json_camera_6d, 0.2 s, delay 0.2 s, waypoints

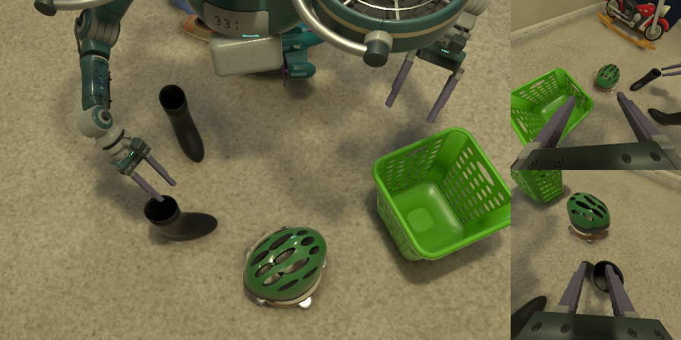R -214 45 1192, 55 65 52, -56 75 -35, 36. L 314 -124 1019, -34 84 42, -94 -34 -8, 80. Camera 1344, -5 -40 -92
{"right": {"position": [-0.214, 0.045, 1.192], "rotation": [0.617, 0.100, -0.781, -0.560, 0.753, -0.345], "gripper": 0.036}, "left": {"position": [0.314, -0.124, 1.019], "rotation": [-0.079, 0.416, -0.906, -0.937, -0.340, -0.075], "gripper": 0.080}}

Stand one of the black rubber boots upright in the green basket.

{"right": {"position": [-0.213, 0.050, 1.198], "rotation": [0.616, 0.108, -0.781, -0.568, 0.747, -0.345], "gripper": 0.036}, "left": {"position": [0.314, -0.123, 1.019], "rotation": [-0.079, 0.416, -0.906, -0.937, -0.341, -0.075], "gripper": 0.080}}
